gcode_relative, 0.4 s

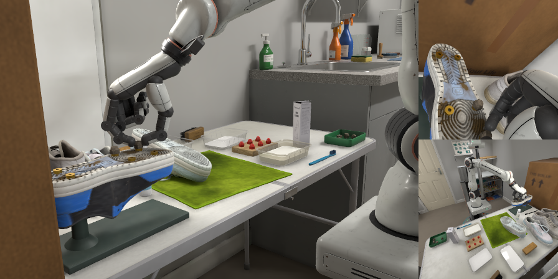R 499 352 858, 2 2 -100, 69 73 3, 2, tips 24 49 155, 26 81 157, 9 64 89, -14 61 80, -31 59 73. Base. Camera -163 844 1072, 66 -71 -24, -73 -68 -3

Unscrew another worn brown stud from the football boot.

G91 G1 X0.0 Y1.7 Z0.4 A0.1 B0.2 C19.4 S0.0
M100 (thumb) 0.3 -1.2 0.5
M100 (index) -0.2 2.0 0.9
